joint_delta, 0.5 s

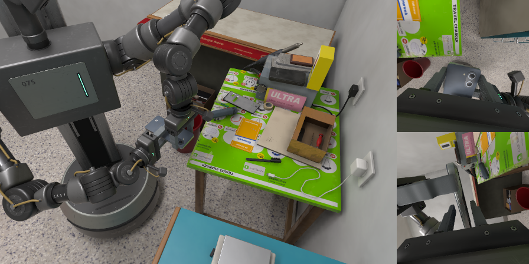R joints 55 -10 -61 82 -49 20 -43, 344 288 157, -50 86 0, 0 0 -100, 35. L joints -35 138 43 133 -61 24 20, 398 319 163, 0 0 -100, 50 -87 0, 73. Torso joints 520. Camera 905 121 818, -58 29 -76, 44 90 1

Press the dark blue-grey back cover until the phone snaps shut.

R498471488482512485496493 L500500500500500501500497
